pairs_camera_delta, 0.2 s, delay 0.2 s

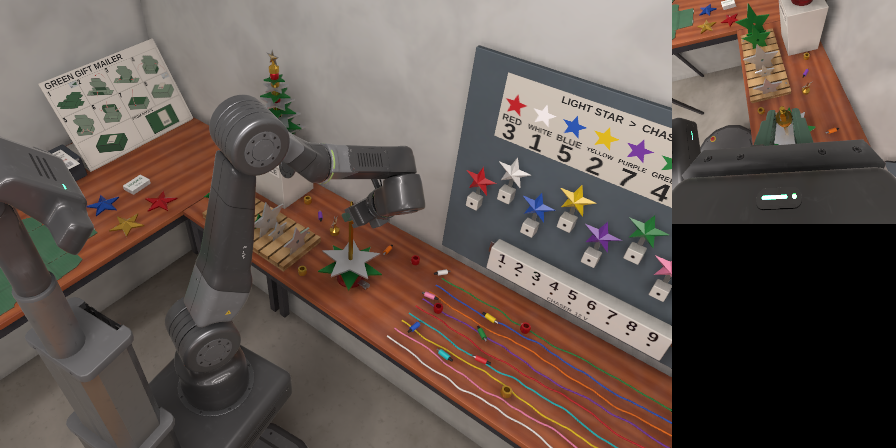R 38 -24 1328, -45 15 88, 77 -43 46, 22. Base. Camera 1112, 0 -73 -68

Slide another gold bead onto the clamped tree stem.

position x=+1 y=+69 z=+65 rotation rx=+0.0 ry=+0.1 rz=-0.1 grip=-22 | base forward=+0 left=+0 turn_left=+0.0
